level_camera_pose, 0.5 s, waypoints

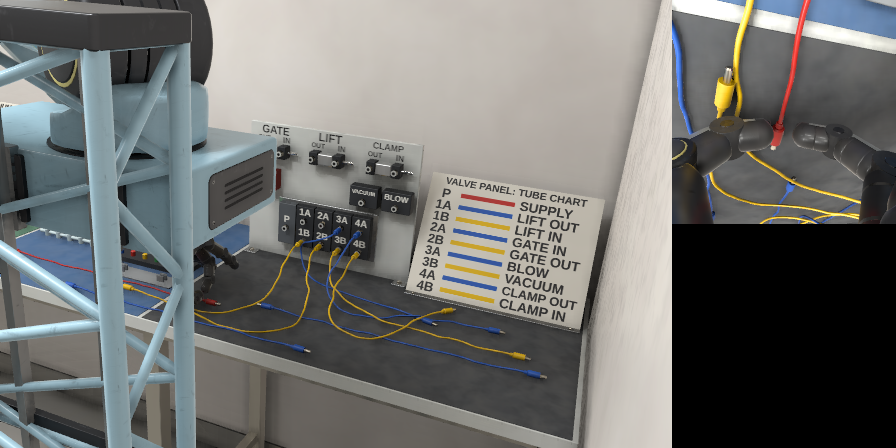R -255 661 1289, 28 96 3, 23 -9 97, 15, tips 0 -21 157, 30 123 158, 0 18 159, -30 122 159. Camera 1528, 2 34 94, 100 -6 0
R436665572528596503523491597015t500500500i500500500m500500500r500500500

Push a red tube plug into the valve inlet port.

R436670572527596503523490597018t500500501i500503498m500502502r500503498
